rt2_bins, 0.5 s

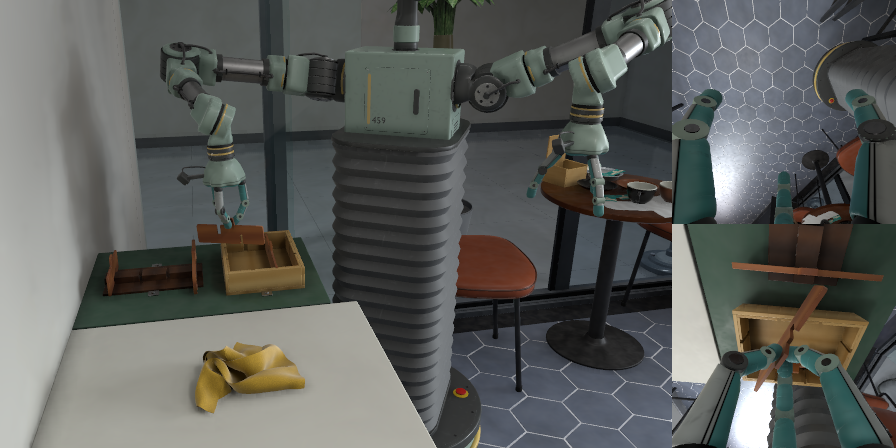R 416 -311 143, 0 7 -100, -99 -11 0, 0, tips 0 -10 147, 5 5 146, -6 5 145. L 346 428 263, 0 0 -100, 0 -100 0, 142, tips 0 82 147, 71 -41 147, -71 -41 147. Base. Camera 1609 361 641, -89 -30 -35, -33 95 0

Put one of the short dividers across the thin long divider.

0 114 162 125 131 129 193 217 128 128 128 128 128 128 128 128 128 128 128 128 128 128 128 0 128 128 128 128 128 128 128 128 128 128 128 128
